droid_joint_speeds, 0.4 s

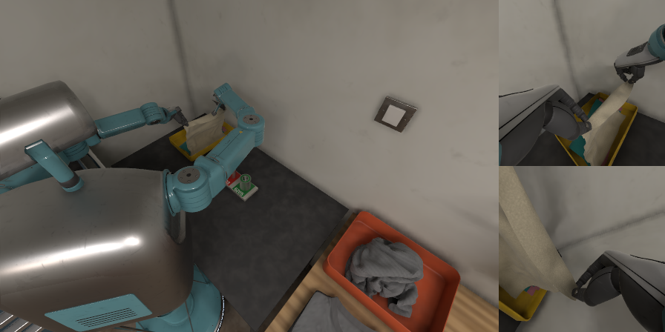R joints 91 48 -88 65 69 -39 -9, 703 -395 189, 29 -31 -90, 88 46 12, 0, tips 15 39 124, 17 53 125, 6 44 67. L joints 91 -13 -89 58 46 -56 99, 590 -210 209, 8 -51 -86, -99 -10 -3, 0, tips 15 -39 123, 16 -54 124, 7 -45 63. Torso joints 305. Base. Camera -302 -305 903, 63 -15 -76, -22 -98 1

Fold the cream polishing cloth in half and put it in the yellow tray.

[-0.06, -0.11, -0.04, -0.05, -0.33, 0.08, 0.28, 1.00, 0.000, 0.000, 0.000, 0.000, 0.000, 0.000, 0.000, 0.000, 0.000, -0.02, 0.02, -0.10, -0.09, 0.04, 0.14, -0.03, 1.00, 0.000, 0.000, 0.000, 0.000, 0.000, 0.000, 0.000, 0.000, 0.000, -0.001, 0.000, 0.000, 0.000]
